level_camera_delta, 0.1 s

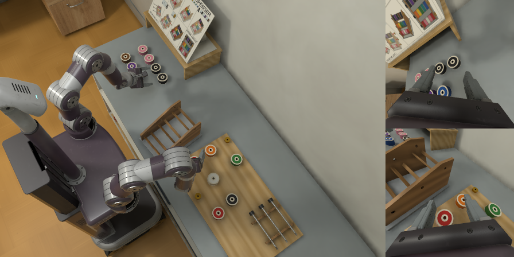R 45 1431 561, 23 55 81, 94 -35 -2, 69. L -192 1412 974, 52 65 56, 12 59 -80, 69. Base. Camera 1548, 2 90 43, 100 -2 0

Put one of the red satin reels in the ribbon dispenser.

R503529490508534528500 L491512549496457478500 B500500500
